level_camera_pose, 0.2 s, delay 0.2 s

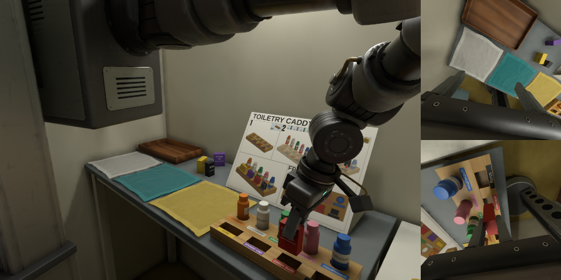R 163 305 437, -18 97 18, -71 0 -70, 23. L -310 106 1092, 0 100 0, 87 0 -49, 110. Camera 1219, 0 27 96, 100 1 0
R541576359482597518429500430023 L423526523500600500587500451110

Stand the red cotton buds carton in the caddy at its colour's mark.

R541580359482597518429500430022
